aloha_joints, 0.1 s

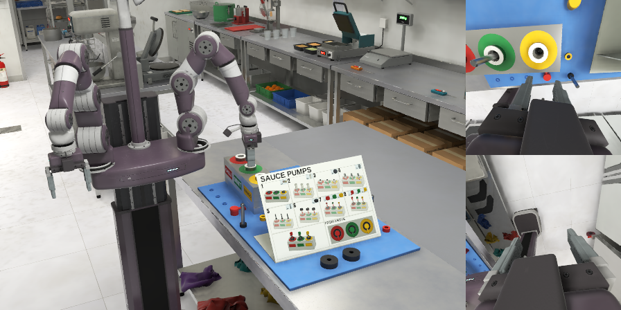R joints 22 8 3 116 0 53 -22, 359 -311 345, 0 0 -100, 0 -100 0, 94. L joints 61 -7 31 132 -3 23 14, 162 382 226, -2 1 -100, 95 -30 -2, 43. Torso joints 874. Base. Camera 1902 -415 1023, -86 36 -37, 40 92 -4
[1.066, -0.128, 0.546, 2.309, -0.051, 0.408, 0.251, 0.46, 0.390, 0.137, 0.050, 2.022, -0.001, 0.933, -0.390, 1.00, 0.874, 0.000, 0.000, 0.000]

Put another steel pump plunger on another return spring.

[0.856, -0.087, 0.594, 2.301, -0.014, 0.324, 0.328, 0.46, 0.390, 0.138, 0.050, 2.021, 0.000, 0.934, -0.391, 1.00, 0.874, 0.000, 0.000, 0.000]
